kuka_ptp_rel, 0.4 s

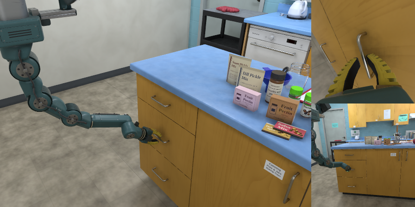R joints 11 8 23 42 24 -21 -119, 565 -130 110, 81 -1 -59, 59 0 81, 22. Torso joints 146. Base. Camera -155 -1067 1024, 52 69 -50, 80 -60 0

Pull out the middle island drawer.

PTP_REL {A1 -0.03, A2 -0.05, A3 0.03, A4 0.02, A5 -0.09, A6 0.00, A7 0.10}
GRIP(1.3)
SET_base({forward 0.3, left 0.0, turn_left 0.00})
